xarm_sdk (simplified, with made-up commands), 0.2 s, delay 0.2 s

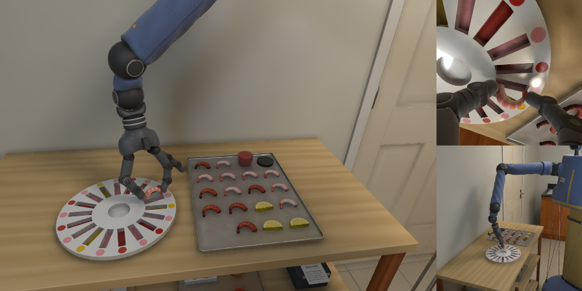R 795 -127 49, -26 13 -96, -39 -92 -3, 85, tips 0 -28 177, 15 125 156, -15 35 179. Base. Camera 343 381 567, 37 -79 -49, -89 -45 3
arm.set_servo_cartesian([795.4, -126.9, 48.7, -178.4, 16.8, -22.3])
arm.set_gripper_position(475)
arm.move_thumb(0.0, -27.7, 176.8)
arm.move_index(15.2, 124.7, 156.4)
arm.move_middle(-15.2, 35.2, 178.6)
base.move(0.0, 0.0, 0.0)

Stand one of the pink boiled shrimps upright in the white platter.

arm.set_servo_cartesian([792.1, -127.0, 41.5, -178.1, 16.7, -22.2])
arm.set_gripper_position(392)
arm.move_thumb(0.0, -24.0, 176.4)
arm.move_middle(-15.2, 28.8, 177.5)
base.move(-0.1, 0.0, 0.0)
